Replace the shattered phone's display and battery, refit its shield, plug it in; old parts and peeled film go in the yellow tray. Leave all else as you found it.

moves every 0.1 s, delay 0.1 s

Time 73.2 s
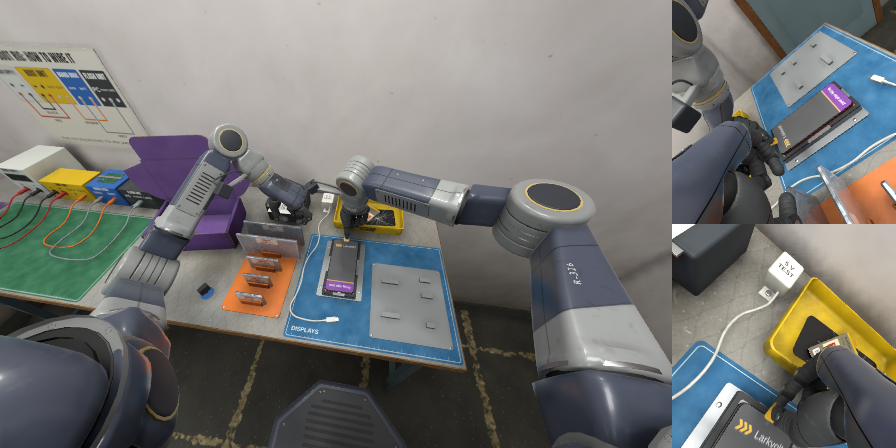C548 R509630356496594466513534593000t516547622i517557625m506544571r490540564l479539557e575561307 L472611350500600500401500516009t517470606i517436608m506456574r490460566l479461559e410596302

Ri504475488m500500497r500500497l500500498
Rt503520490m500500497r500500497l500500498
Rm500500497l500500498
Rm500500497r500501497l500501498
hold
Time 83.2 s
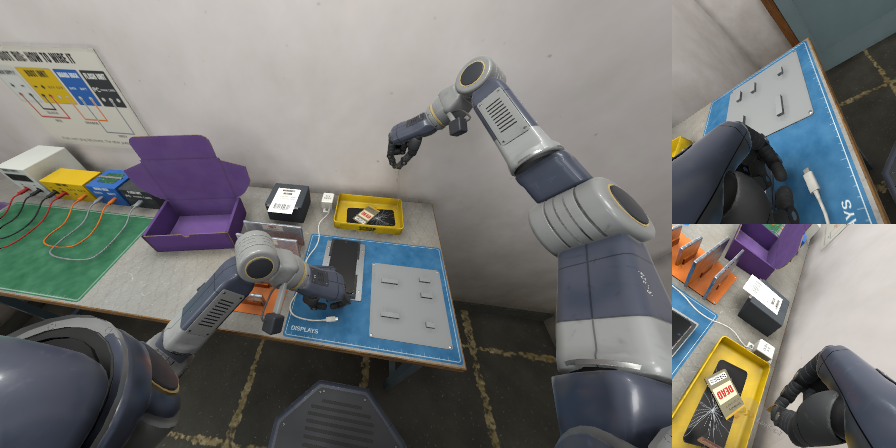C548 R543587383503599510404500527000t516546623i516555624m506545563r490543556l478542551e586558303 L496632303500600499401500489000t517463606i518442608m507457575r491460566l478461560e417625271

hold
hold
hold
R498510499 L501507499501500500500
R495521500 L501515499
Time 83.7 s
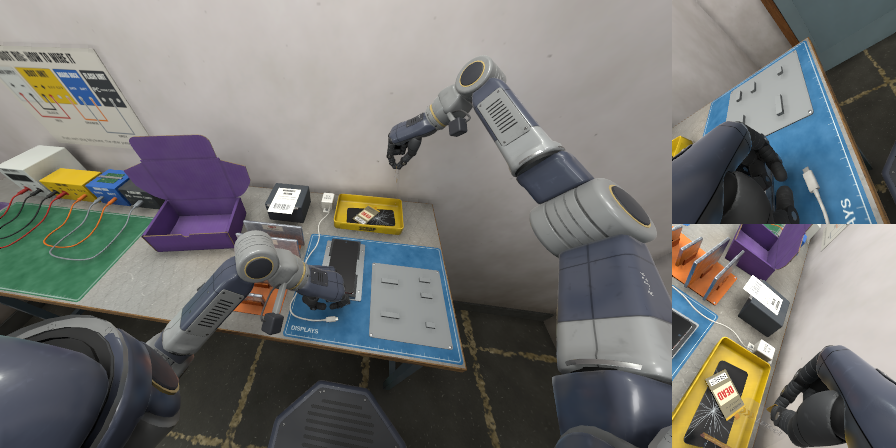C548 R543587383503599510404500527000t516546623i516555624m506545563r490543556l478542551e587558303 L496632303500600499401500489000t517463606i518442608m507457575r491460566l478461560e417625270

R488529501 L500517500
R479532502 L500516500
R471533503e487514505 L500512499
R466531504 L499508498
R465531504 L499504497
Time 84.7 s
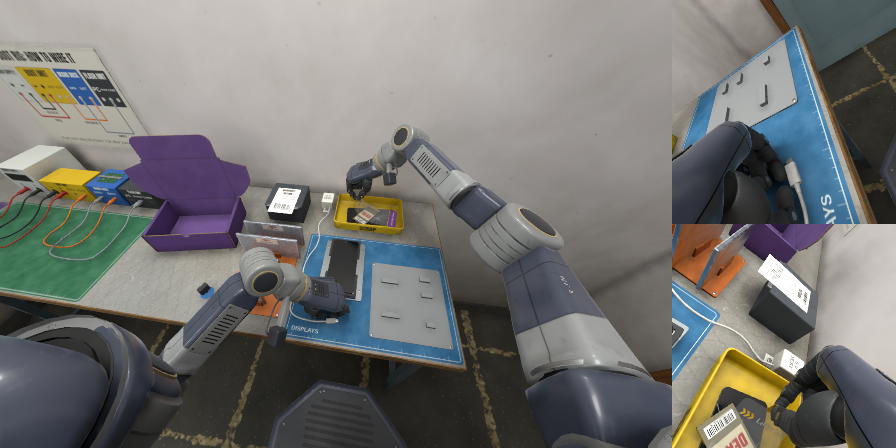C548 R517621387503599510404500527000t516546623i516555624m506545563r490543556l478542551e571574307 L496641301500600500401500489000t517464606i518442608m507457575r491460566l478461560e418628260

R490519500 L495481502504505500500t500504500
R494513499t502516493i503483492 L490473505505506500500t500505500i499496500
R499508499t501505498i501493497 L485467507505506500500t500505501i499496500
Rt500498501i500499500 L480464510505506500500t500504500i500496500
R501502498t501496501i500500499 L475465512506507500500t500505501i500495500
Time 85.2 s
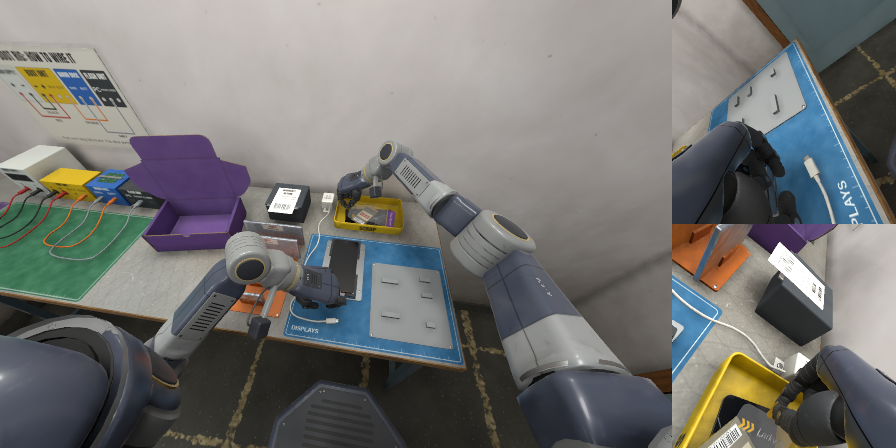C548 R511629388503599510404500527000t515548622i516557625m506545563r490543556l478542551e566577308 L492629303500600508400500498008t517469606i518437608m507457575r491460566l478461560e414624270

Rt501494501i500500499 L470468514506507500500t500504500
Rt501494500i500501499 L467472516505506500500t499504500i499496500
Rt500488501i500504500m500498503r500498503l500498504 L467475516504506500500e480480505
Rt500487501i500506501m500499507r500499503l500499503 L472480513504505500500e482482502
R501497498t499491501i499503501m500499505r500498506l501498506 L479485510503503500500t500501500e484483501
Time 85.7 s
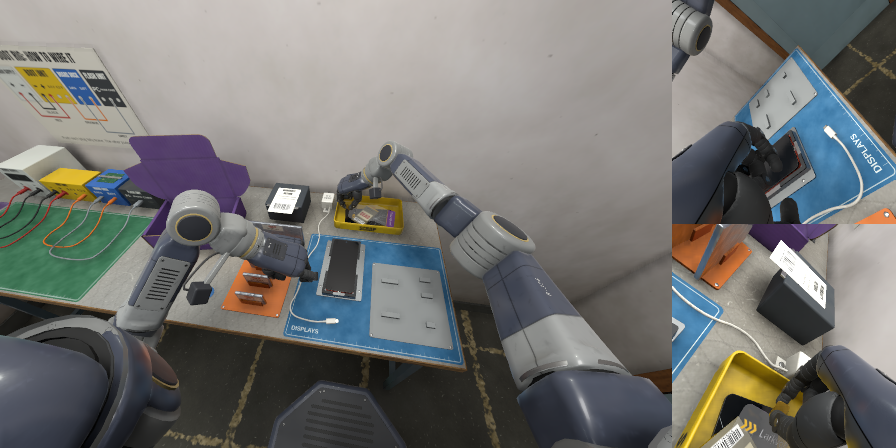C548 R511630387503599510404500527000t516539623i516561624m506544563r490543557l478542551e566578307 L476612312503598518401501511017t517475607i517431608m507457575r491460566l478461560e404613276

R502489497t500497501i500499501m500500503l501500503 L489492505501502501500e489488502
R502481494m500500502l500500503 L497497501
R502477487t500501500i500498500m500500502r500500502l500500502e518491499
R502477481m500500502r500500502
R502480480m500500502r500500502
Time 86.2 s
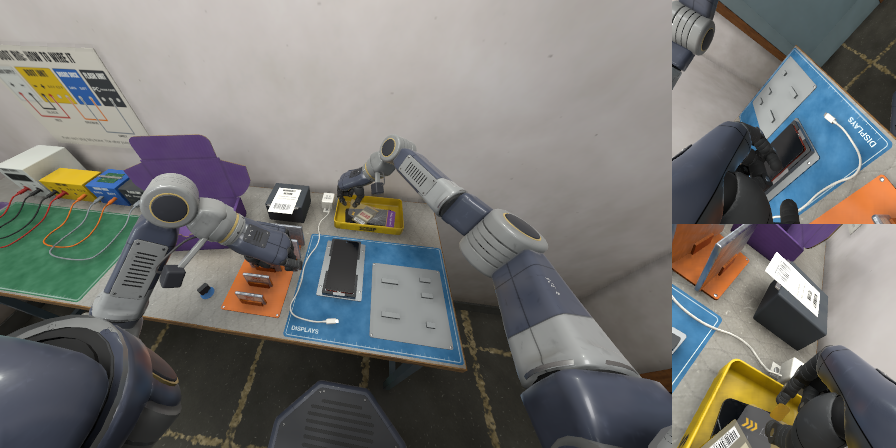C548 R512624385503599510404500527007t515531624i516563626m507543570r490541563l478540557e571576307 L470608315503598520401500514018t517476607i517430608m507457575r491460566l478461560e400608277

R502485482m500500502r500500502l501500501
R501491488m500500502
Rm500500502
Rm500500502l500499501
hold
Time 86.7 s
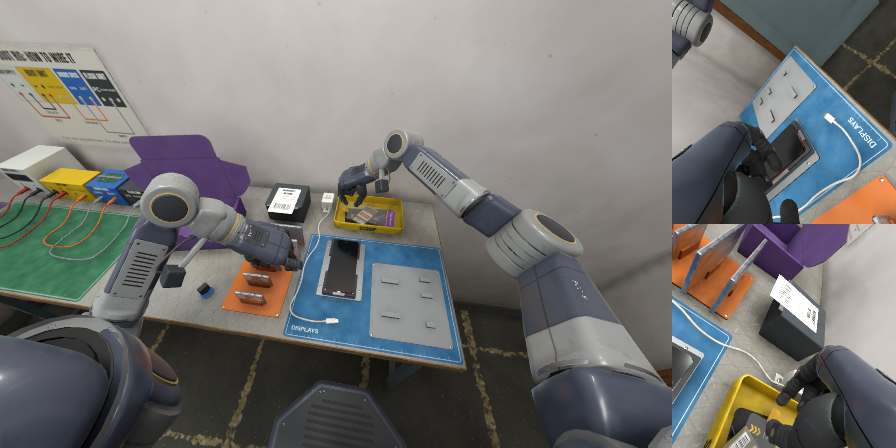C548 R512617378503599511404500527007t515531624i515563626m507543572r490541565l479540559e579574305 L470608315503598520401500514018t517476607i517430608m507457575r491460566l478461560e399608277

hold
hold
R501499499
hold
L502500499
R501499499
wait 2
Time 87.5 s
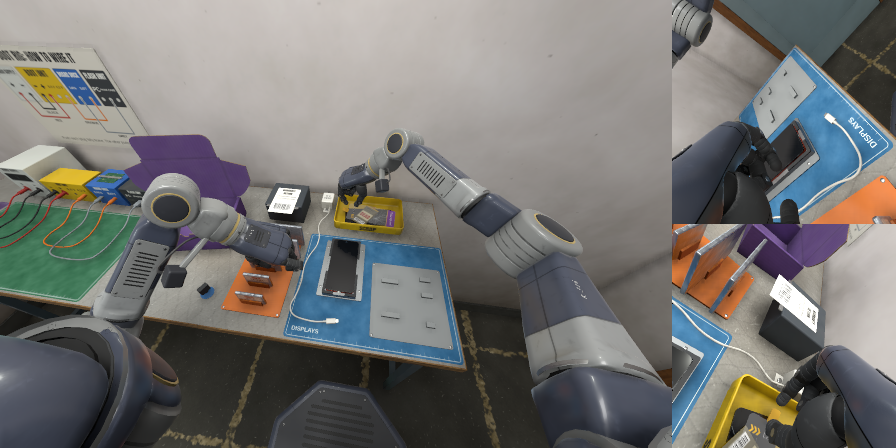C548 R512617378503599510404500527007t515531624i515563626m507543574r490541566l478539559e579574305 L470608315503598520401500514018t517476607i517430608m507457575r491460566l478461560e400608277

Rt500498500i500502500 L500499499
Rt499489502i499513502
Rt499475503i499528502
Rt500467501i499535499
Rt501467497i501529496
hold
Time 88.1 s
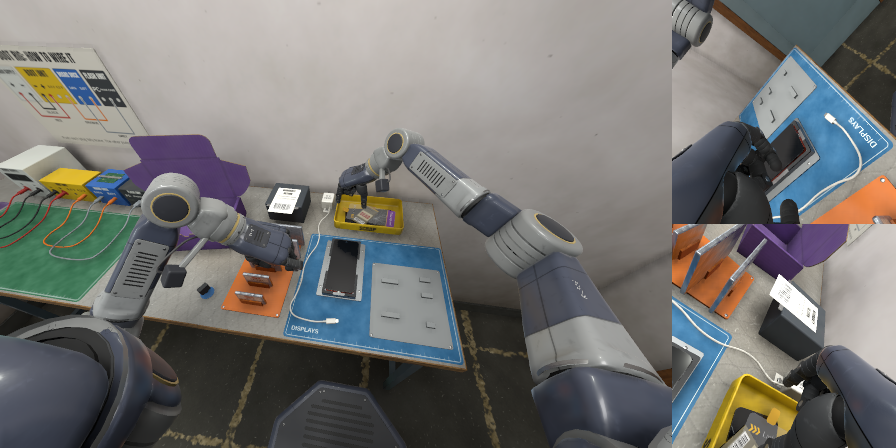C548 R512617378503599510404500527051t515503627i514595627m507543574r490541566l478539559e579574305 L470608315503598520401500514018t517476607i517430608m507457575r491460566l478461560e399608277

Ri501507498
hold
hold
R499500489500504500500t500513501i500492501
R498500477500509501500t500517500i500489502
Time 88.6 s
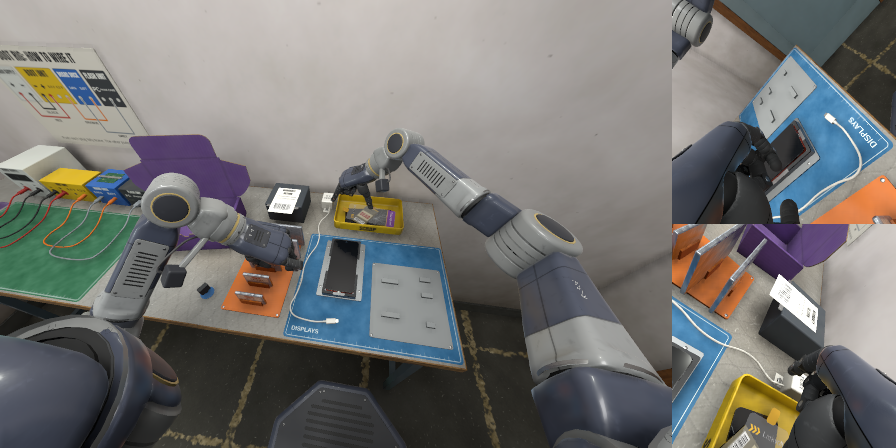C548 R512617376503599510405500530068t515490624i515603624m507543574r490541566l478539559e581575304 L470608315503598520401500514018t517476607i517430608m507457575r491460566l478461560e400608277

R498501465499513501500t500515498i500488501e529502487 L501499498
R497501458499516501500t500511492i500487493
R496501454499517501500t500512484i499489490
R495502453499518502500i500488483
R495502453498518502500t500511490i501490488
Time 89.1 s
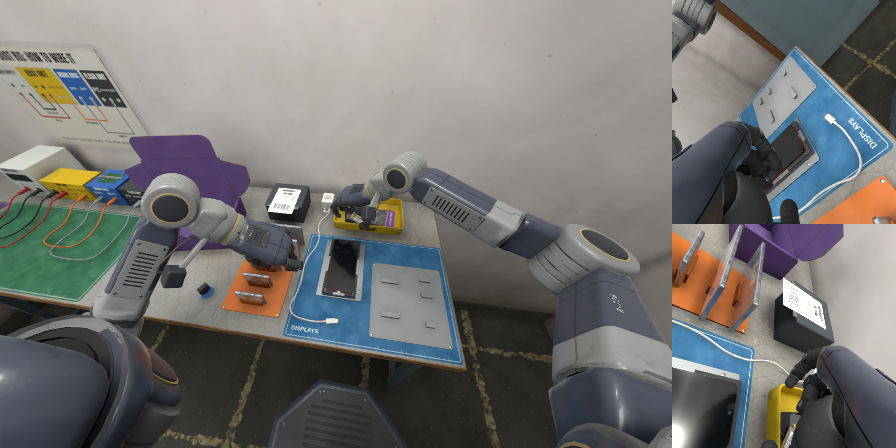C548 R510618357504600508415499553035t516513613i515583617m507543574r490541566l478539559e594575298 L470608315503598520401500514018t517476607i517430608m507457575r491460566l478461560e399608277

R495501453498518502500t501511496i502490493e512497492
R495502453498518501500i501491498
R495502452498518501500t501505500i500499499
R495502453499519502500t500500499i501497498m500501499r500500499l500500499
R495503454499519501500t500496500i501497500m500501500r500500501l501500500e490506506
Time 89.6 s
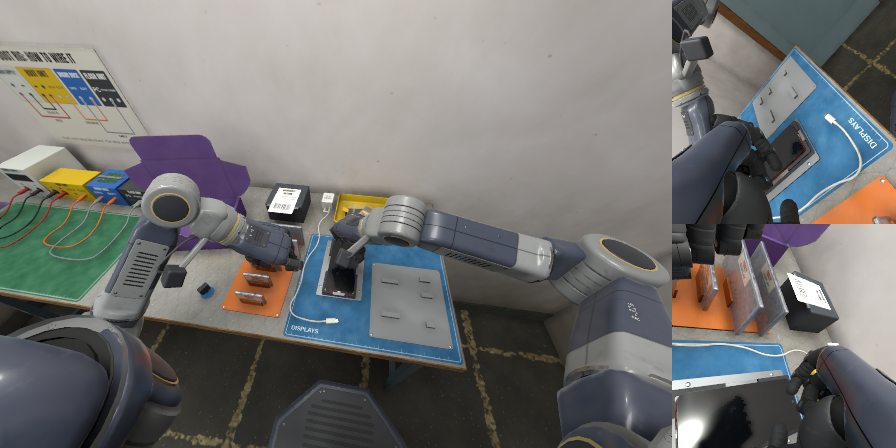C548 R508619331503600505438498579017t517525607i517571607m507543574r490541566l478539559e600576293 L470608315503598520401500514018t517476607i517430608m507457575r491460566l478461560e399608277

R493505455498518501500t500501500i500496501e481505511
R492509458498518501500t500503500i500496501e475510513
R490513463498518501500i500497500e468516514
R487517468498518501500t500503500e462519514
R486520471499518501500t500502499i500497499r500500499e458519512
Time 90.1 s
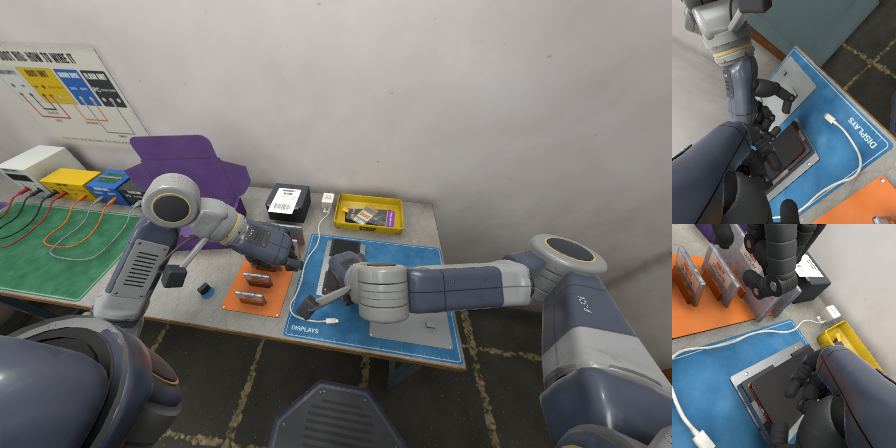C548 R504624309501600502469499595014t517527606i517566608m507544574r490541566l479539560e590582299 L470608315503598520401500514018t517476607i517430608m507457575r491460566l478461560e400608277

R487521473499517500500t501507497i502491496m500500498r500500497l500500498e458520508
R489518477499514500500t501500500i500499500m500500501r500499500l499500500e465519504
R492513482499511501500t501505499i501496499m500500499r500500499l500500499e474515501
R496506491t500498502i499505502m499500502r500500501l500500501e487508500
Rr500500501
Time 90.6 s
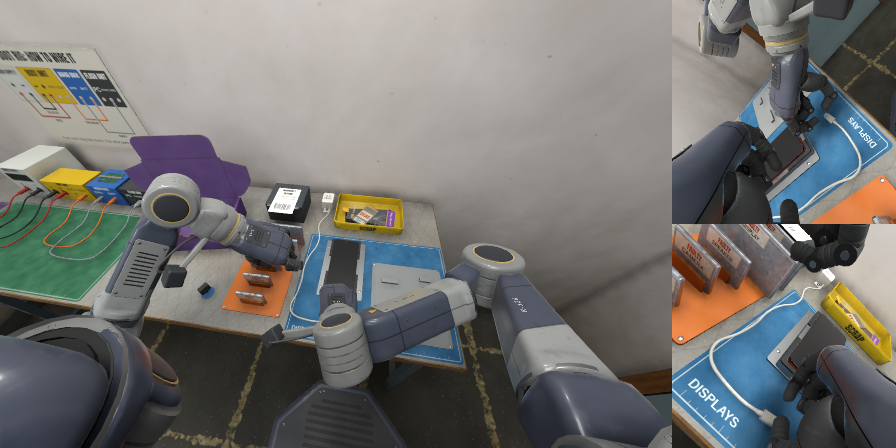C548 R498633298500600500495500600006t518532605i518561606m506544573r490540565l479539559e570592302 L470608315503598520401500514018t517476607i517430608m507457575r491460566l478461560e400608277

R501500499
hold
hold
hold
R501506499t500499500i500501500
R501513499
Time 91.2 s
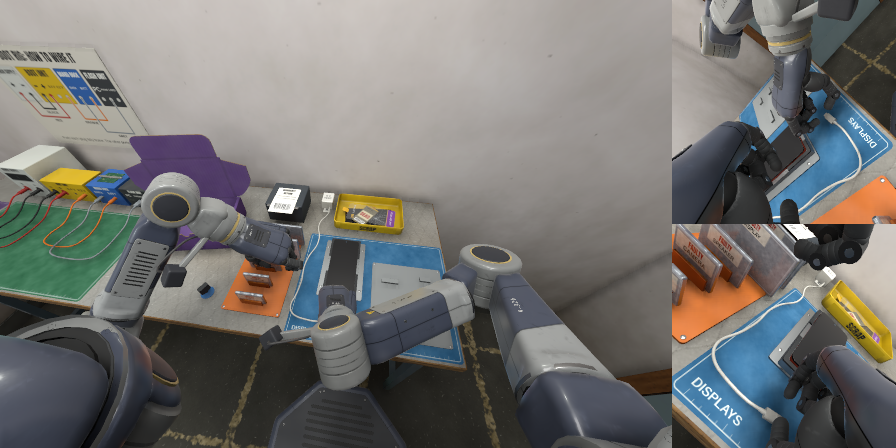C548 R497634297500600500495500600010t518529606i518565607m506544575r490540566l479539559e569592302 L470608315503598520401500514018t517476607i517430608m507457575r491460566l478461560e400608277

R500514499t500499500
R500512499
R501510499
R501508499
R501503499500501500500
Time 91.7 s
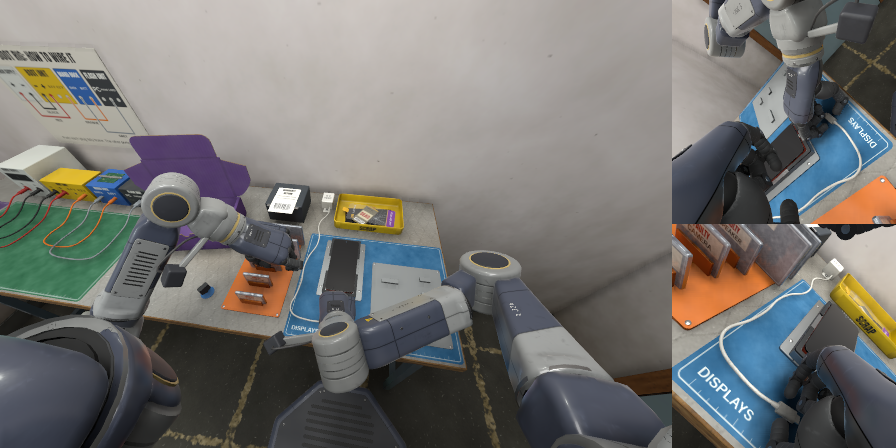C548 R498641297500600500495500600012t518528606i518566607m506544575r490540566l479539559e571595300 L470608315503598520401500514018t517476607i517430608m507457575r491460566l478461560e400608277

hold
R500500499i499500501
Rt500504500i500497501
Rt500505500i500496501
Ri500495500
Ri500495500
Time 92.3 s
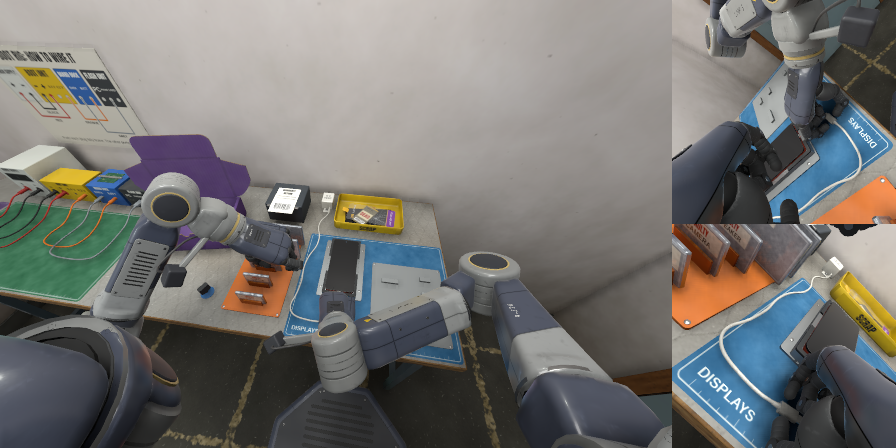C548 R497641298500600500496500600008t518531606i518564608m506544575r490540566l479539559e571596300 L470608315503598520401500514018t517476607i517430608m507457575r491460566l478461560e400608277

Ri501495500
Rt500501500i501495500
Rt500502500i501495500
Rt500503500i500496500
Rt500499500i499500500
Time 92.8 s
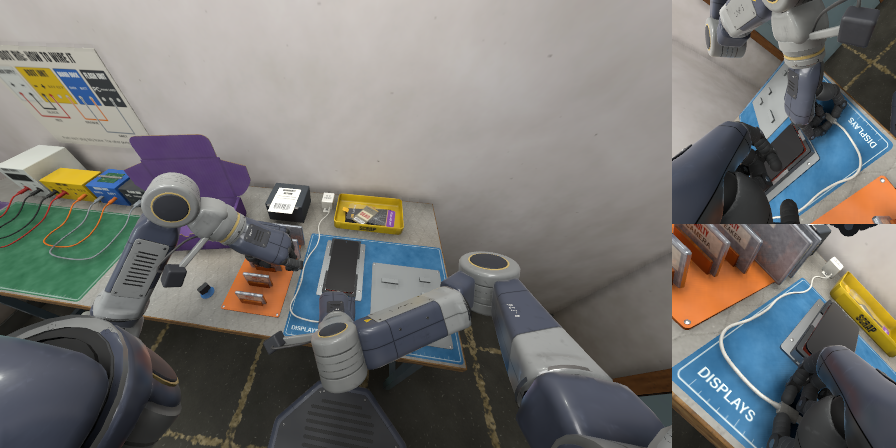C548 R497641298500600500496500600002t517534606i519557608m506544574r490540566l479539559e571596300 L470608315503598520401500514018t517476607i517430608m507457575r491460566l478461560e400608277

Rt500501498i500498498m500500499r500500499l500500499
Rt501503498i501497498m501500497r500500497l501500498
R501498499l501500497
R501494499i500496499m500500497r500500497
R501491499t500504498m500500497r500500497l500500497e499494503
